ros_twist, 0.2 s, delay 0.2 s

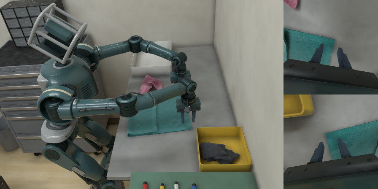R 616 -82 850, -2 -1 -100, -99 -12 2, 41. L 589 171 850, -1 0 -100, 99 11 -1, 40. Base. Camera 574 -1109 1769, -13 80 -58, 99 8 -12

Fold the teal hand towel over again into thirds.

right_twist: {linear: {x: 0.000, y: 0.000, z: 0.000}, angular: {x: 0.00, y: 0.00, z: 0.00}}
right_gripper: {position: 0.041}
left_twist: {linear: {x: 0.001, y: -0.001, z: -0.002}, angular: {x: 0.00, y: 0.00, z: 0.00}}
left_gripper: {position: 0.040}
cmd_vel: {linear: {x: 0.000, y: 0.000}, angular: {z: 0.00}}
